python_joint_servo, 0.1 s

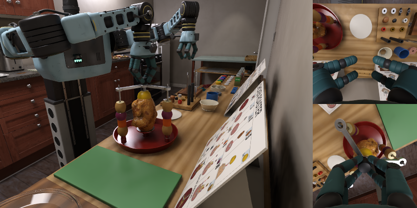R joints 93 9 -78 92 93 -103 -164, 407 41 1053, 0 0 -100, -37 -93 0, 9, tips 18 -12 132, 19 14 131, -19 13 132, -19 -14 132. L joints 105 70 -86 105 101 -106 -45, 438 330 1091, 0 -1 -100, -13 99 -1, 28, tips 19 22 109, 19 -22 109, -19 -22 109, -19 22 109. Torso joints 699. Base. Camera 855 -477 1197, -57 75 -34, 80 60 -2
right.servo_j([1.620, 0.159, -1.355, 1.613, 1.625, -1.792, -2.869])
right.gripper.move(0.009)
right.move_thumb(0.018, -0.012, 0.132)
right.move_index(0.019, 0.014, 0.131)
right.move_middle(-0.019, 0.013, 0.132)
right.move_ring(-0.019, -0.014, 0.132)
left.servo_j([1.840, 1.213, -1.495, 1.834, 1.755, -1.856, -0.786])
left.gripper.move(0.028)
left.move_thumb(0.019, 0.022, 0.109)
left.move_index(0.019, -0.022, 0.109)
left.move_middle(-0.019, -0.022, 0.109)
left.move_ring(-0.019, 0.022, 0.109)
torso.move(0.699)
base.move(0.000, 0.000, 0.000)

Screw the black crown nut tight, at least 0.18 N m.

right.servo_j([1.619, 0.160, -1.355, 1.613, 1.625, -1.792, -2.853])
right.gripper.move(0.000)
right.move_thumb(0.018, -0.006, 0.131)
right.move_index(0.019, 0.009, 0.131)
right.move_middle(-0.019, 0.013, 0.131)
right.move_ring(-0.019, -0.015, 0.131)
left.servo_j([1.839, 1.212, -1.495, 1.833, 1.755, -1.856, -0.786])
left.move_thumb(0.019, 0.022, 0.108)
left.move_middle(-0.019, -0.022, 0.108)
left.move_ring(-0.019, 0.023, 0.108)
